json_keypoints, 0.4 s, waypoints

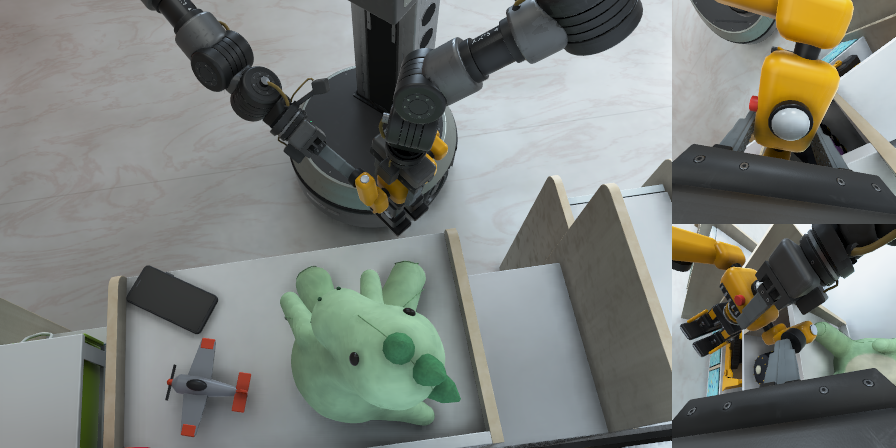R 459 312 346, -6 88 -48, 38 46 80, 0. L 407 377 286, 6 -9 -99, 18 98 -8, 70. Camera 821 659 1280, -26 -30 -92, -61 79 -8
{"right": {"points": [466.6, 207.2, 403.5, 455.1, 307.9, 338.5, 462.8, 317.1, 354.5]}, "left": {"points": [399.1, 388.5, 405.6, 414.7, 421.4, 282.8, 398.9, 333.3, 290.0]}}

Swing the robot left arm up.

{"right": {"points": [466.5, 211.7, 407.4, 454.8, 312.7, 342.7, 462.9, 322.3, 359.7]}, "left": {"points": [399.1, 386.2, 406.2, 413.3, 415.1, 283.9, 398.5, 336.9, 289.7]}}
